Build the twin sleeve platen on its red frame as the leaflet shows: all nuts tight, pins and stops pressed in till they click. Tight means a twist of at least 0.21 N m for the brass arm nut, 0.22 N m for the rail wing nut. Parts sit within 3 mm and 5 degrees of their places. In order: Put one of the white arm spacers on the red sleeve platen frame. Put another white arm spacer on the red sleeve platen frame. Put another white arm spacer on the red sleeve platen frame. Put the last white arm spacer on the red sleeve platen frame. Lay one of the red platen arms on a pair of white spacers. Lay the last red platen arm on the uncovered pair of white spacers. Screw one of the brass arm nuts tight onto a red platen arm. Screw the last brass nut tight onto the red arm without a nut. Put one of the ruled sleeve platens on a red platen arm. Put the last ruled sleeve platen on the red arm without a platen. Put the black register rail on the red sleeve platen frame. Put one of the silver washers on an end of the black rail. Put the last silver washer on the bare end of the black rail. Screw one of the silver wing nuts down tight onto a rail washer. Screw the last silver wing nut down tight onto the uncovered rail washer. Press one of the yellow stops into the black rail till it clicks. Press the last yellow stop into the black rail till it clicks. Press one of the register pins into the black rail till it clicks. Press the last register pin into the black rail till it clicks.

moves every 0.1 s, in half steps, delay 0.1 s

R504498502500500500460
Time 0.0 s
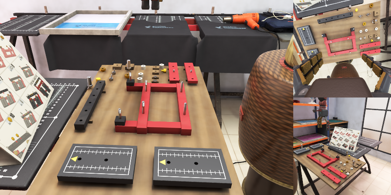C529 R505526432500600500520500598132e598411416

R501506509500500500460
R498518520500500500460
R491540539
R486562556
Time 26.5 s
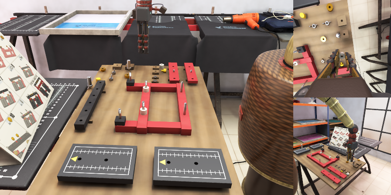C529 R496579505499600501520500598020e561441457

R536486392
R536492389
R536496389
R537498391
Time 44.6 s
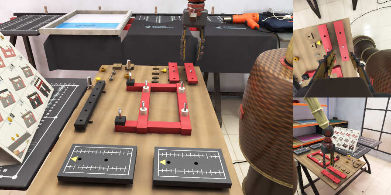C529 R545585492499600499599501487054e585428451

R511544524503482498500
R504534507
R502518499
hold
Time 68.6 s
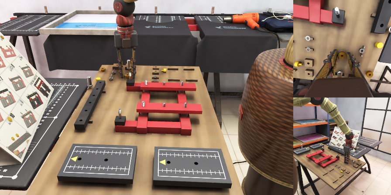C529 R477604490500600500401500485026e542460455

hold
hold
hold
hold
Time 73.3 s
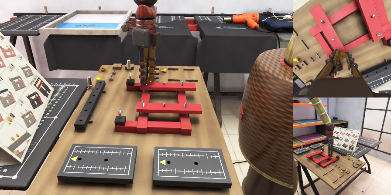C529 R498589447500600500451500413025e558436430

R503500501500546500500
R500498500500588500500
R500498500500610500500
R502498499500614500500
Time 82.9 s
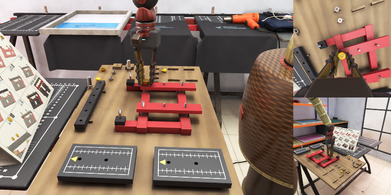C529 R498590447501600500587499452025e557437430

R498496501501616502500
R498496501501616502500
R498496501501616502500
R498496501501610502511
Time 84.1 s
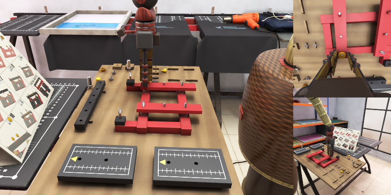C529 R497590447500600500506500400036e558437430

R503498501500382500500
R503498501500376500500
R503496501500376500500
R503496501498376501500
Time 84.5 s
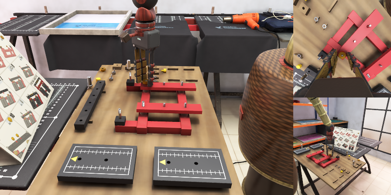C529 R498590447500600500581500441036e558437430

R501496502498378501500
R501498502500378500500
R503498501500376500500
R503498501500376500500
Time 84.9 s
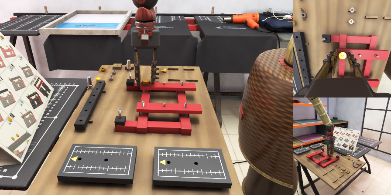C529 R497590447500600500597500526036e558437430

R503496501500376500500
R503496501500378500500
R503496501500378500500
R501498502498376501500
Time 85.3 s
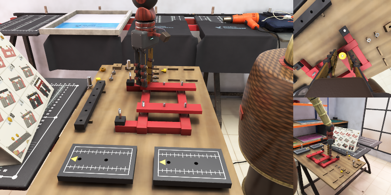C529 R498590447500600500540500592036e558437430

R501498502498376501500
R503498501501378502500
R503496501501378502500
R503496501500376500500
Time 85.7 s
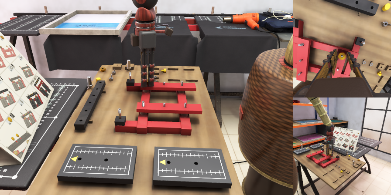C529 R498590447500600500453500588036e558437430

R501496502500376500500
R503498501500376500500
R502498499500376500500
R502496499498378501500
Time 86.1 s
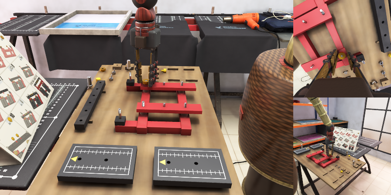C529 R497590447500600500402500518036e558437430

R503496501499378503500
R504496502501376502480
R503498501500376500500
R500496500500386500500
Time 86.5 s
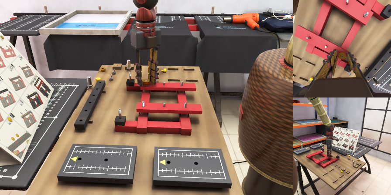C529 R498590447500600500425500434036e558437430

R501496502500428500500
R503496501500472500500
hold
hold
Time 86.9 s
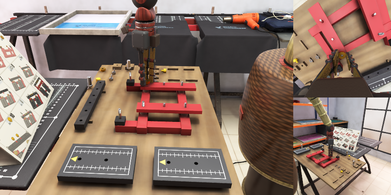C529 R497590447500600500450500413025e558437430

hold
hold
R502498499498550501500
R502498499498600501500
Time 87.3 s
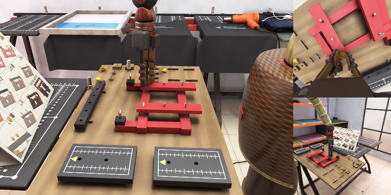C529 R497590447500600500439500420025e558437430

R502498499500622500500
R502498499500624500500
R502498499500624500500
R501498497500624500500
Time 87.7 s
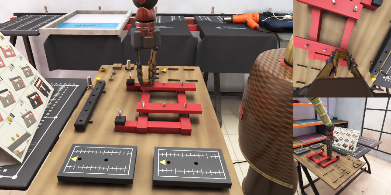C529 R498590447500600500400500496025e558437430

R501498497500624500500
R501498497500626500500
R499498498498626501500
R499498498498624501500
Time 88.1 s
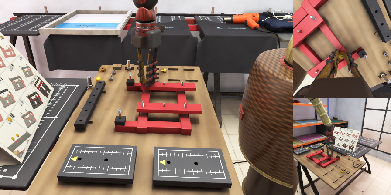C529 R498590447500600500435500576025e558437430

R499498498500624500500
R499498498500624500500
R497498499500624500500
R497498499501626502500
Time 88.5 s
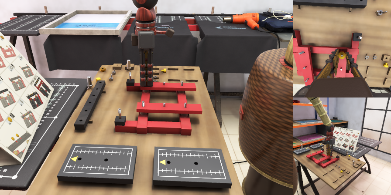C529 R498590447501600500518500598025e557437430

R497498499501626502500
R497498499501624502500
R498498501501624502500
R498498501501624502500
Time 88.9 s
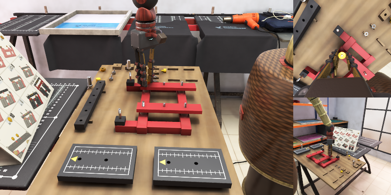C529 R498590446501600500588500547025e557437430

R498498501501626502500
R498498501500626500500
R498498501500624500500
R499498503500624500500
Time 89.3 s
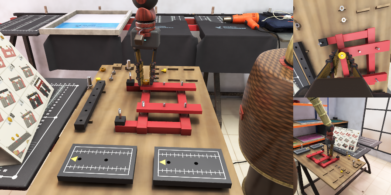C529 R498590446500600499592499460025e557437430

R499498503500624500500
R501498502500624500500
R501498502500624500500
R501498502500616500511
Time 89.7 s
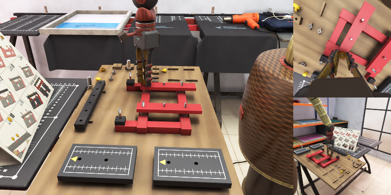C529 R498590447500600499526499403025e558437431

R501498502500574500500
R503498501500528500500
hold
R503498501500500500500
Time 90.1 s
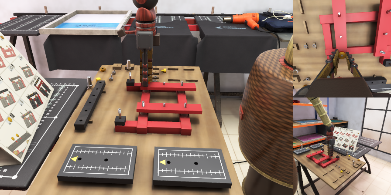C529 R498591447500600499493499400028e558437431

hold
hold
hold
R500496500500492500500
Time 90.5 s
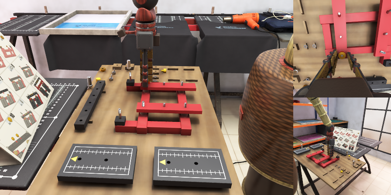C529 R498591447500600499493499400036e558437431

R500496500500454500500
R503496501500412500500
R503498501500390500500
R503498501500386500500
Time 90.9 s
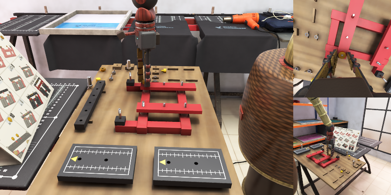C529 R497591447500600500544500410036e557437430

R503496501500386500500
R503496501498386501500
R503496501498386501500
R503498501501384502500
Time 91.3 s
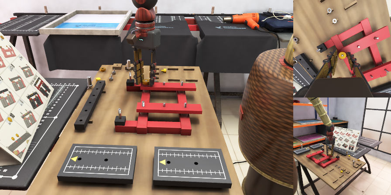C529 R497590447500600499596500472036e558437431

R503498501501384502500
R503496501500386500500
R501496502500386500500
R501496502500386500500
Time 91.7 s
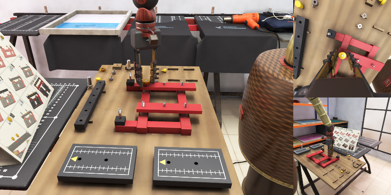C529 R497590447500600500585500553036e558437430

R503498501500386500500
R501496502500386500500
R503498501500386500500
R503496501500386500500
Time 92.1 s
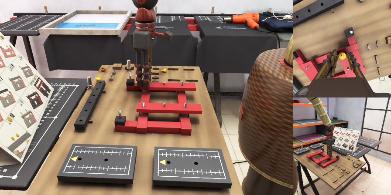C529 R497590447500600500518500598036e558437430

R503498501500386500500
R500496500498384501500
R502498499498384501500
R503496501500386500500
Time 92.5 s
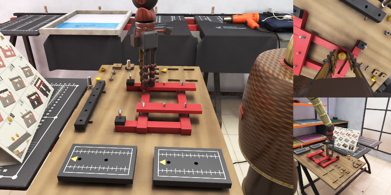C529 R497590446500600499438501579036e558437431

R503498501501386502500
R501496502501386502500
R503498501500386500500
R503496501500386500500
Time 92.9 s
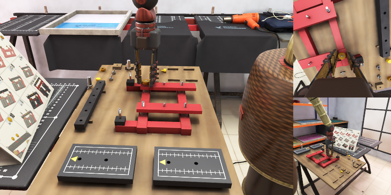C529 R497591447500600500400500508036e558437430

R503498501500386500500
R503496501498386501480
R503496501498386501500
R501496502501392502500
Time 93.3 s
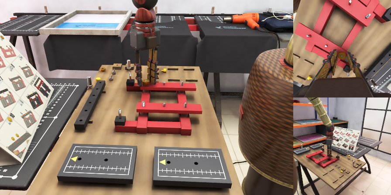C529 R498590447500600499427500431036e558437431

R503498501501430502500
hold
hold
hold
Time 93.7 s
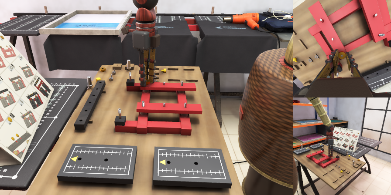C529 R498591447500600500452500412026e558437430

hold
hold
R501496502500546500500
R501496502500592500500
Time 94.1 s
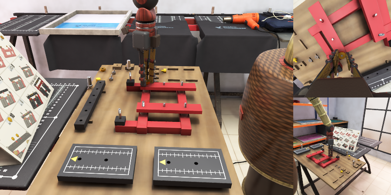C529 R498591447500600500442500419025e558437430

R502496499500614500500
R502496499499614498500
R502496499499614498500
R502496499500614500500
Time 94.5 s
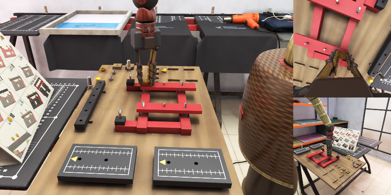C529 R498591447500600500401500488025e558437430

R502496499500614500500
R502496499500616500500
R502496499498616501500
R501496497498614501500
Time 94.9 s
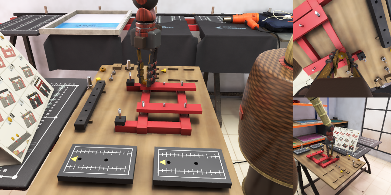C529 R498591447500600500425500566025e558437430

R499496498500614500500
R499496498500614500500
R499496498498614501500
R499496498498616501500
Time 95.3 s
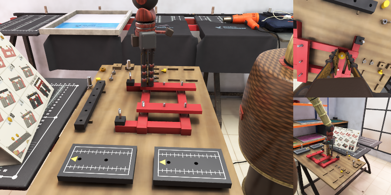C529 R498591447500600500498500600025e558437430

R499496498498616501500
R499496498498614501500
R499496498500614500500
R499496498501616502500
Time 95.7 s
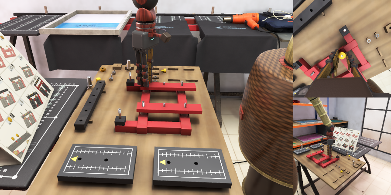C529 R498591447501600500573500569025e557437431

R497496499501616502500
R497496499500614500500
R497496499498614501500
R498496501501614502500
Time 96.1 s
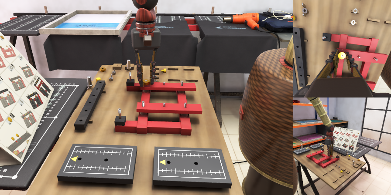C529 R498591447501600499600499492025e557437431

R498496501501614502500
R498496501500614500500
R498496501500616500500
R498496501501616502500
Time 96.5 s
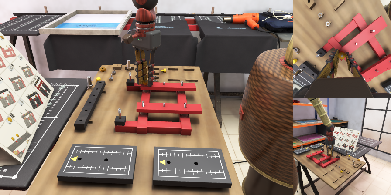C529 R498591447500600500561499421025e557437431

R498496501501614502500
R498496501500606500511
R501496502500568500500
R501496502501526502500
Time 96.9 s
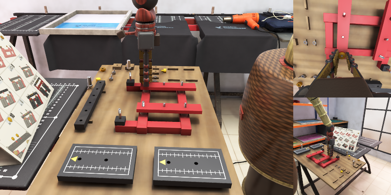C529 R498591447501600499495499400025e557437431

R501496502501504502500
hold
hold
R503498501500492500500
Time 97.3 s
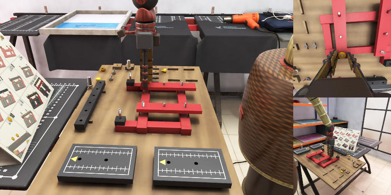C529 R497591447500600500493500400036e557437430

R502498499500452500500
R502498499500406500500
R503496501500382500500
R503496501500380500500
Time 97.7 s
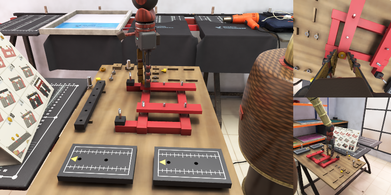C529 R497591447500600500547500412036e557437430

R503496501498380501500
R503498501498378501500
R501498502500378500500
R501496502500378500500
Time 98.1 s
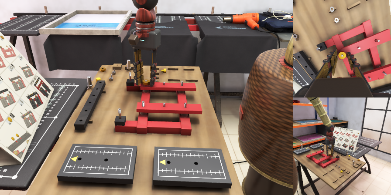C529 R498591447500600500598500481036e557437430

R501496502500378500500
R503498501500380500500
R503498501500380500500
R503496501498378501500
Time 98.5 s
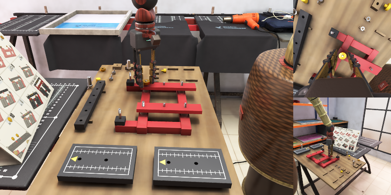C529 R497591447500600500577500563036e557438430

R503496501498378501500
R503496501500380500500
R503498501501380502500
R501498502501378502500
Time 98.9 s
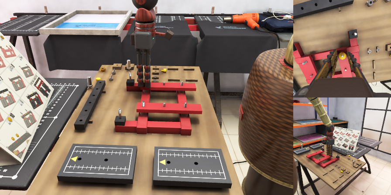C529 R497591447500600500500500600036e558437430

R503498501500378500500
R501496502500378500480
R503496501500378500500
R503496501500388500500
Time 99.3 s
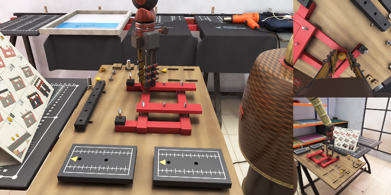C529 R497591447500600500422500563036e557437430

R502496499500428500500
hold
hold
R501498502
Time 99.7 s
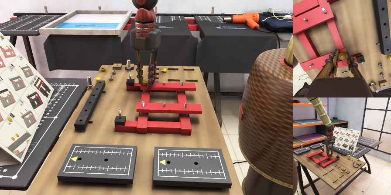C529 R498591446500600500406500535026e557437430

hold
hold
R501496502498542501500
R501496502498584501500
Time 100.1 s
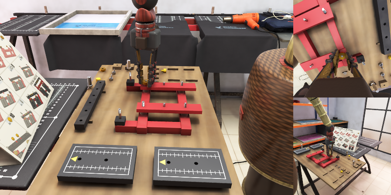C529 R498591446500600500411501545025e557438430

R501496502500604500500
R501496502500604500500
R501496502500604500500
R501496502500604500500
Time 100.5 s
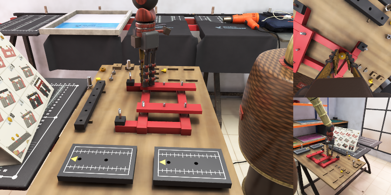C529 R498591447500600499466501594025e557437431

R501496502500604500500
R502496499500600500500
R502496499500576500500
R502496499500548500500
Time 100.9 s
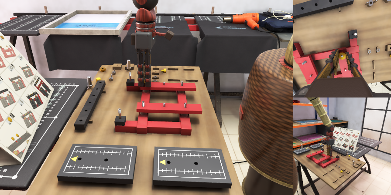C529 R498591447500600499533501594025e558437431

R502496499500534500500
R502496499500532500500
R502496499500530500500
R502496499500530500500
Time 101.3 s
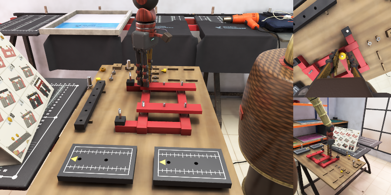C529 R498591447500600500555501584025e558437431

R502496499500532500500
R502496499500532500500
R502496499500532500500
R502496499500532500500
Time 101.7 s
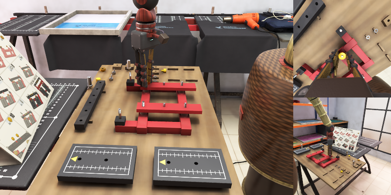C529 R498591447500600500573501569025e558437431

R502496499500532500500
R502496499500530500500
R502496499500532500500
R501496497500532500500
